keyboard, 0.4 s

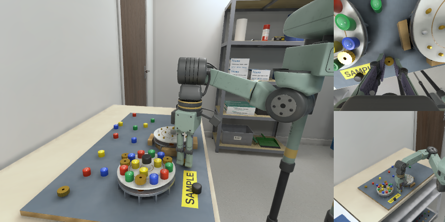R 63 274 453, 0 100 0, 40 0 92, 22. Base. Camera 315, 1 28 96, 100 -2 0

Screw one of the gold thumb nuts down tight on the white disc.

> a12 r34 w23 q20 x22
